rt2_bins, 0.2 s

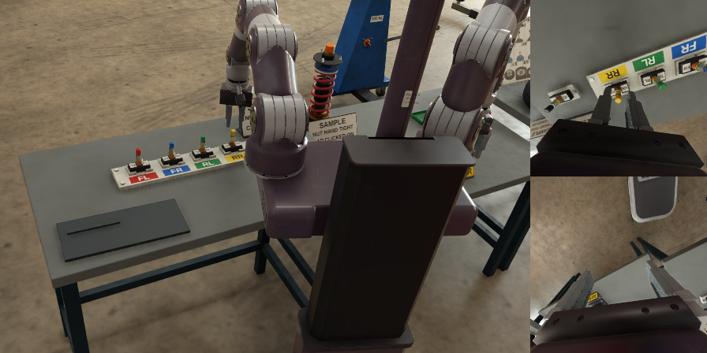R 270 -366 229, 0 0 -100, 0 100 0, 94. L 544 226 142, 0 0 -100, 17 99 0, 27. Base. Camera -859 378 1013, 78 -15 -60, -12 -99 9

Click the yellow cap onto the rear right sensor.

0 128 128 128 128 128 128 0 110 128 144 128 128 128 181 128 128 128
